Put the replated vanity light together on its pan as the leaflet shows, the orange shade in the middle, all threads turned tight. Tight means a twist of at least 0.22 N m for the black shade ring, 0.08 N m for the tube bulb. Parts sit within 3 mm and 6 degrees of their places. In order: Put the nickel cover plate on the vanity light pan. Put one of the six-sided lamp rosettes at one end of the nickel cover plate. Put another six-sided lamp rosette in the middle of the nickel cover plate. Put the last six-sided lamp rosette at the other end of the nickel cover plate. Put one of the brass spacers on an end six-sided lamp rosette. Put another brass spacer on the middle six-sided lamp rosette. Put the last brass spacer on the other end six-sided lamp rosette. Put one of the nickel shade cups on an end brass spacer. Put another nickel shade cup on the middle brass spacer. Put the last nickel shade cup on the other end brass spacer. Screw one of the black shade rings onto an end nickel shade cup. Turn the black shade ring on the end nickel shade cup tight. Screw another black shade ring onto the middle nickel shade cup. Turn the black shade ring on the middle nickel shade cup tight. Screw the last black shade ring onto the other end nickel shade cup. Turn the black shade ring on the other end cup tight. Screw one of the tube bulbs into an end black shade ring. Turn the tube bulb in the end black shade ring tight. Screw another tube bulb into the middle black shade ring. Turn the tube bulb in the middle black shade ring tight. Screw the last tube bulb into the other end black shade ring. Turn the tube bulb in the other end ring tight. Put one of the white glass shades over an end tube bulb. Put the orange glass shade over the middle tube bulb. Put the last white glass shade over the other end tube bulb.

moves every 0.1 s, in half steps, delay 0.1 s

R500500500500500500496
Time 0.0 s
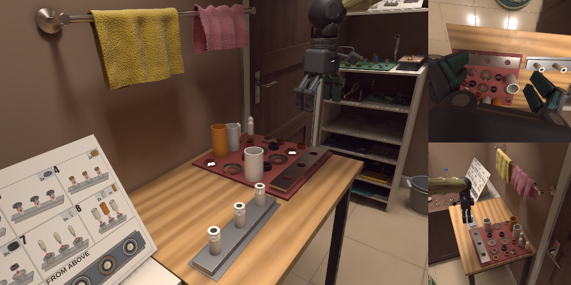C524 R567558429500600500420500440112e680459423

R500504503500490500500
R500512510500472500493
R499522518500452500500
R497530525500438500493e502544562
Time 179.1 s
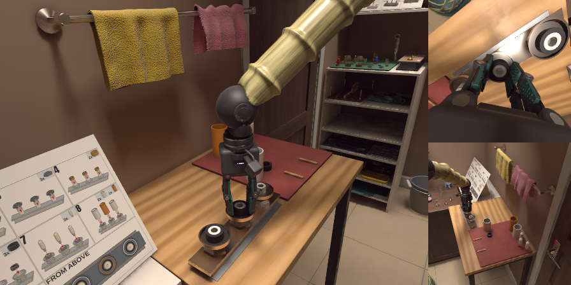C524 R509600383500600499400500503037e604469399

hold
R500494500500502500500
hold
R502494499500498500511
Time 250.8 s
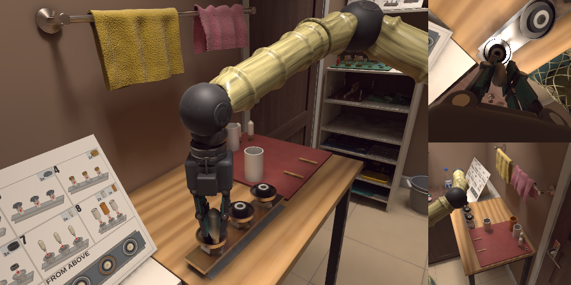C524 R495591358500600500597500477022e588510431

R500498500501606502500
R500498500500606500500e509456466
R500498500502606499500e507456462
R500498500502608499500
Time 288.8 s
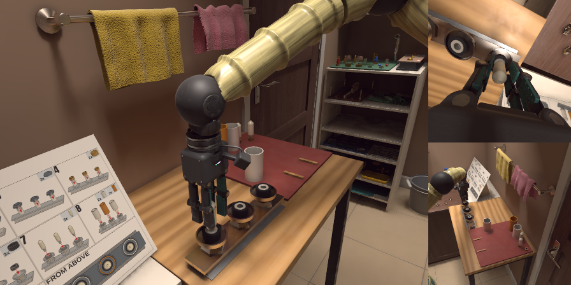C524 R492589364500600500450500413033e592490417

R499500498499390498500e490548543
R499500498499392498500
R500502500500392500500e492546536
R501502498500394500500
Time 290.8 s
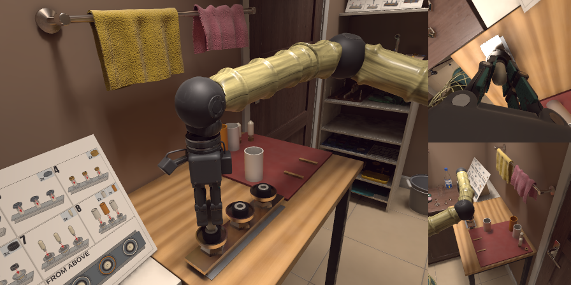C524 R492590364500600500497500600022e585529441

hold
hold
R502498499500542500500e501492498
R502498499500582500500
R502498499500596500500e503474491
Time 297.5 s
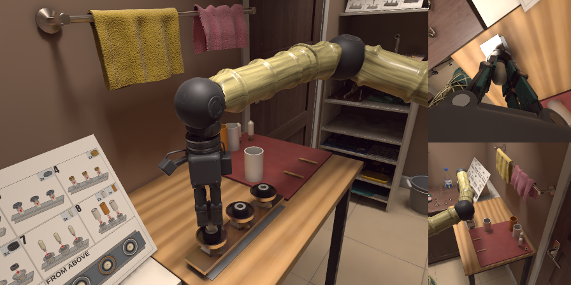C524 R492590364500600500498500600022e585530441

R500498500501528502500
R500498500501558502500e503486497
R500498500500580500500
R500498500500592500500e503474491
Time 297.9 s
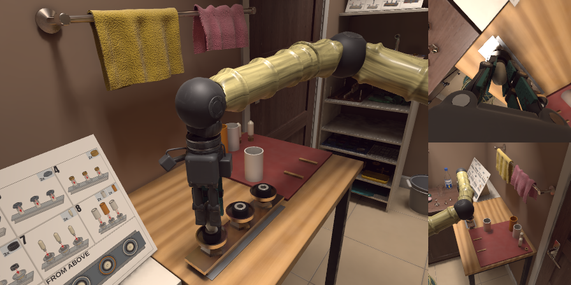C524 R492590364500600500527500596022e585528440

R500498500502598501500e503472491
R500498500502602501500
R500498500500602500500e504468486
R499498498500604500500e504470486
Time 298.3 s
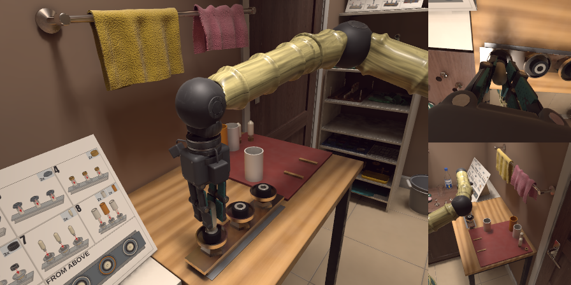C524 R492590364500600500586500551022e587522438

R499498498500606500500e506466484
R499498498502606501500e505464482
R499498498502606501500
R498498499500604500500e506460477
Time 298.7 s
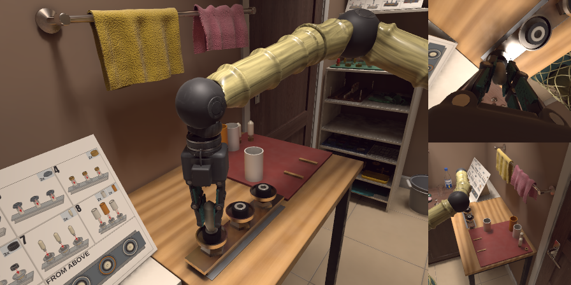C524 R493590364500600500596500473022e588515435

R498496499501606502500e508460477
R498496499501606502500
R499496498501606502500e508458472
R500496500502608499500
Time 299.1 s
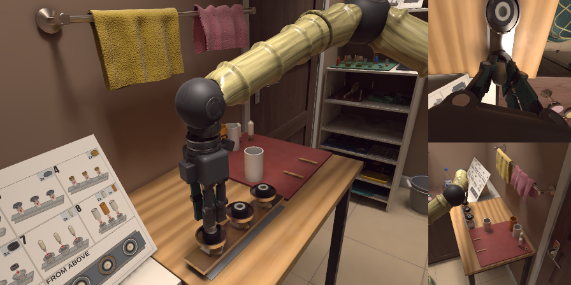C524 R492590364500600500547500412022e589506430

R500496500500608500500e508454464
R500496500502610501500e507454462
R500496500502612501500
R500496500500612500500e508450452
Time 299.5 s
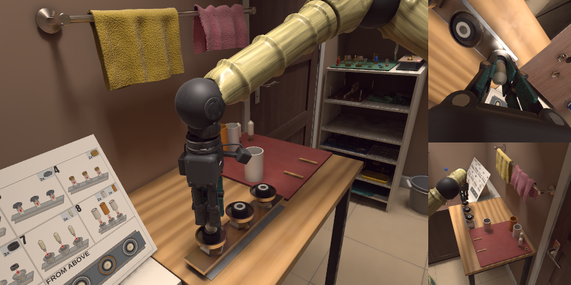C524 R492591364500600500466500406022e591497423

R502496499502612499500e508454450
R502494499502604499500
R502494499502584501500e507464454
R502494499502566501500
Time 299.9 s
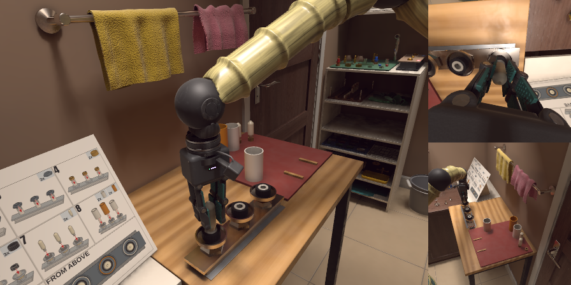C524 R492591364500600499409500459021e592487412

R502494499502558499500
R502494499500554500500
R502494499500552500500e505480469
R502494499502544499500
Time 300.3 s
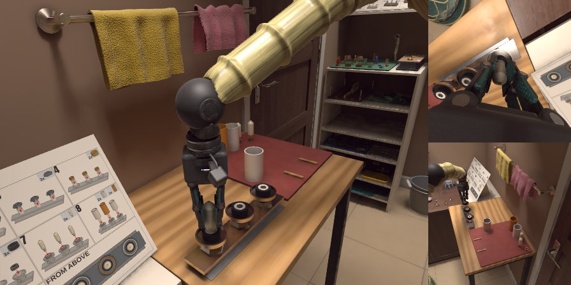C524 R492591363500600499400500502021e593481404

R502494501502524499500
hold
hold
R502494499500500500514
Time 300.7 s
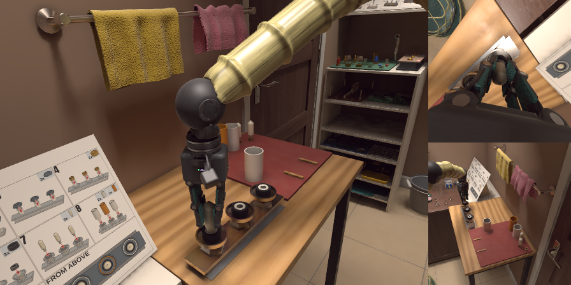C524 R492591364500600500402500518021e594479401

hold
hold
R500500500
hold
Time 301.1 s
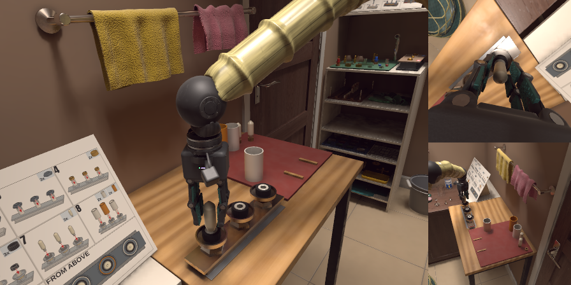C524 R493590364500600500402500518036e594479401

hold
hold
R500472500
R500442500e518484505
R503414503500498500500e527476507
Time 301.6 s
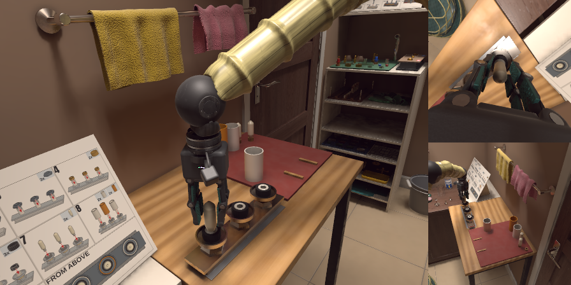C524 R492588364500600500402500518036e595478400

R505406515500496500500e532474509
R512422547500488500500e537482533
R522450579500478500500e541492559
R526480601499472498500e539504576
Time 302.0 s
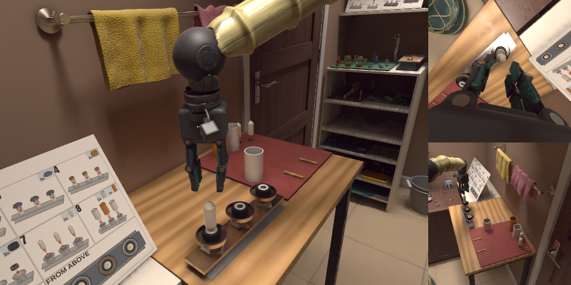C524 R494570368499600500401499513036e602473404

R528500607499470498500e536514579
R527510605499470498500e536518579
R529512604502470499500e538520576
R530510606502470499500e538522572
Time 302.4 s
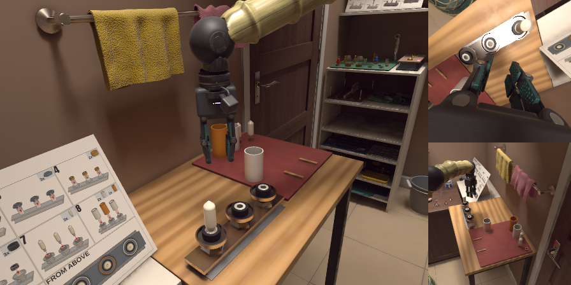C524 R499568391500600499400500491036e611475421

R527512605500470500500e537524568
R527512605500472500500e537526566
R529512604502472499500e538528564
R529510604502470499500e537530562
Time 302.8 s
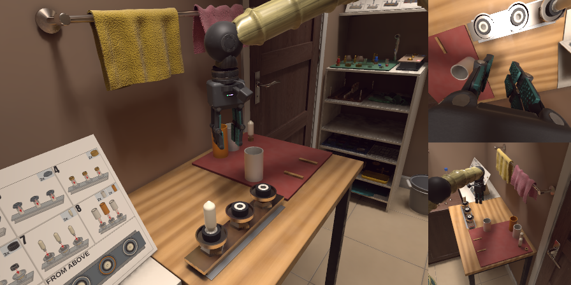C524 R506570414499600499405499468036e620481437

R527510605501470498500e536532558
R527512605499470498500e537532554
R527512605500472500500e538532551
R528510607502472499500e538532549
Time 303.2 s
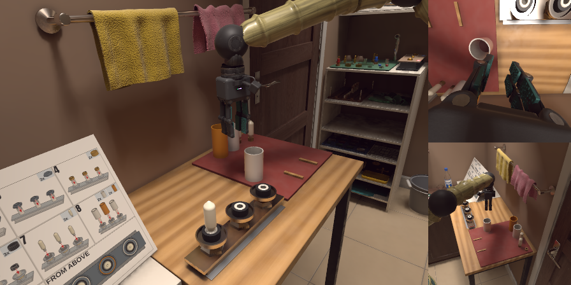C524 R512573438500600499415500447036e628488451

R529510604502470499500e534532544
R527510603502470499500e534534542
R527510603500470500500e530536539
R529510604500472500500e529534535
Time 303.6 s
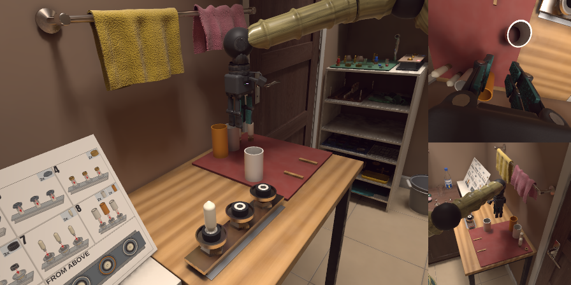C524 R518575461500600500429500429036e636496461

R529510604502472499500e527534534
R527510605502470499500e522534531
R527510605502470499500e519534528
R527512603500470500500e516536525
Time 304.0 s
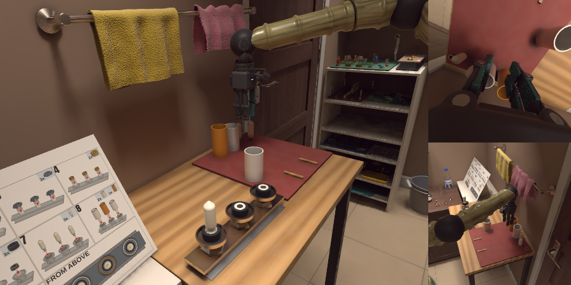C524 R524577485500600500447500415036e642504469

R528512600500472500500e513534523
R525518591502474499500e508534520
R520528573502480499503
R511534543502488499500
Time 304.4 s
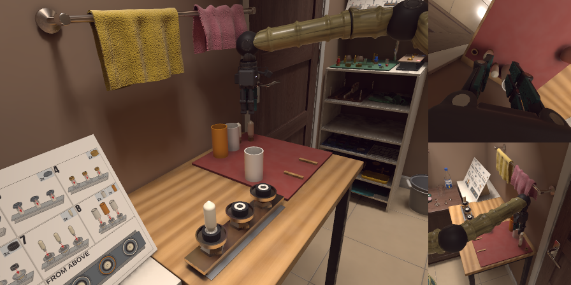C524 R530580507500600499467499406036e645512474

R503534516
R500520500
R499506498
hold
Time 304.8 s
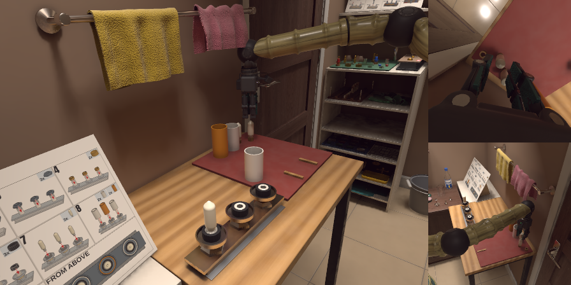C524 R531587513500600500472500404039e645515476

hold
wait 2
R499498498500498500500
R499498496
hold
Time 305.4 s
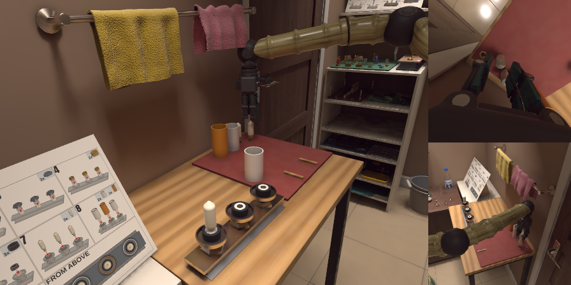C524 R531587513500600500473500404039e645515476

hold
hold
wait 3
R499520498
R499542498
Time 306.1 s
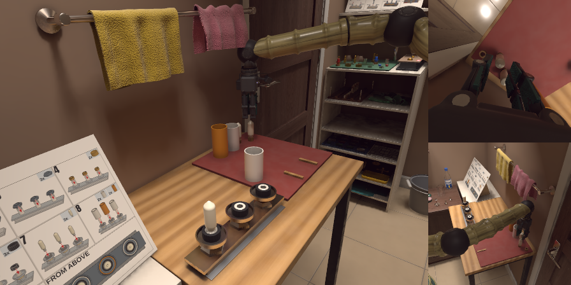C524 R531588513500600500473500404039e645515476

R499556498e501524510
R500552500e501524510
R502546499e500520508
R499536498
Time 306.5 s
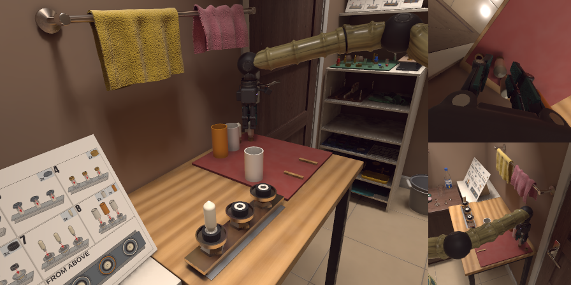C524 R531600513500600500473500404039e644520478

R499518498
hold
R501498498
R499498498501502502474
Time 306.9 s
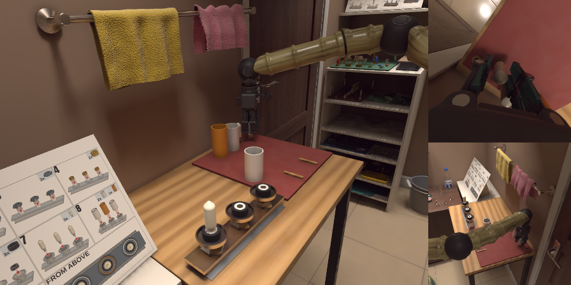C524 R531603513500600500473500404039e644521478

hold
R499500498500500500500
R499500498
hold
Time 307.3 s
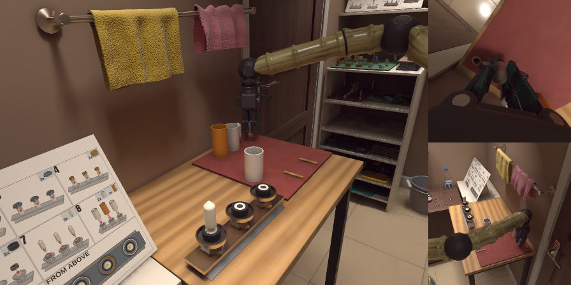C524 R531603513500600500472500404022e644521478

hold
R499472498
R498442494500496500500
R496418474500482500500e507470489
R491414450500466500500e509468489
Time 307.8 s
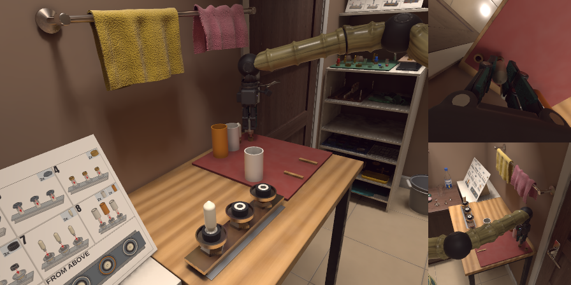C524 R531597513500600500473500404022e645519477

R488430426499448498500e505470488
R483450407499434498500e501476489
R480468399500426500500e500484492
R482478397498424501500e496490495
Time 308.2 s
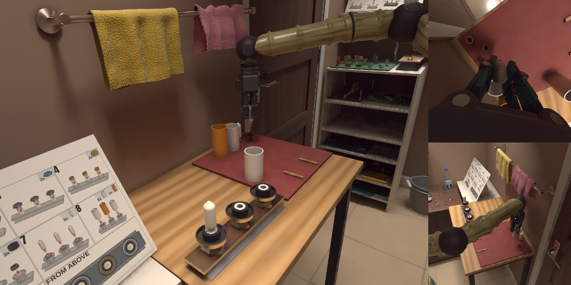C524 R529582498500600501511501401022e647512475

R484484396498426499500e492494494
R482486397499426498500e488494493
R482486397499426498500e483496493
R482486397498426499500e481496491
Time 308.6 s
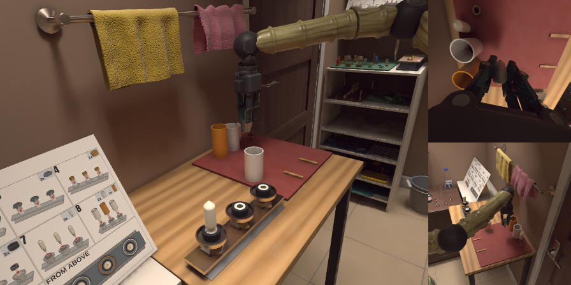C524 R525578475500600501564501423022e645510474

R482488397498426501500e476498490
R482488397498426501500e474498489
R482486399498426499500e469498486
R482486397498424499500e466498483
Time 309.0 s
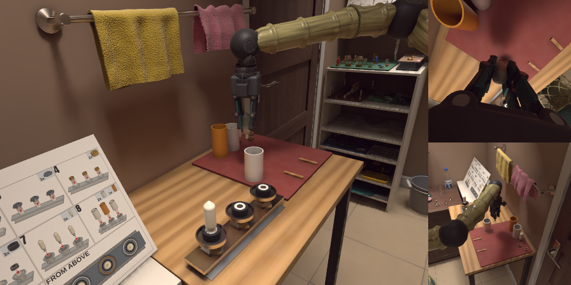C524 R521575452500600501595501470022e640509471

R482486397500426500500e464500484
R482486397500426500500e459500481
R482486397498426499500e456500480
R482486397498424499500e453502476
